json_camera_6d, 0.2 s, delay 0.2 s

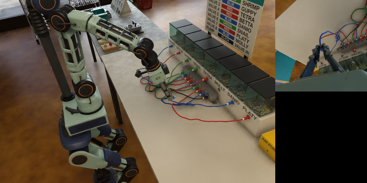R 148 18 1066, 44 68 59, -8 -63 77, 13. Base. Camera 929, -10 -77 -63
{"arm": {"position": [0.148, 0.018, 1.066], "rotation": [-0.895, 0.385, 0.224, -0.077, -0.628, 0.774], "gripper": 0.013}, "base": [0.000, 0.000, 0.000]}

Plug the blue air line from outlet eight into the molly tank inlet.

{"arm": {"position": [0.180, 0.011, 1.093], "rotation": [-0.894, 0.402, 0.197, -0.107, -0.620, 0.778], "gripper": 0.000}, "base": [0.000, 0.000, 0.000]}
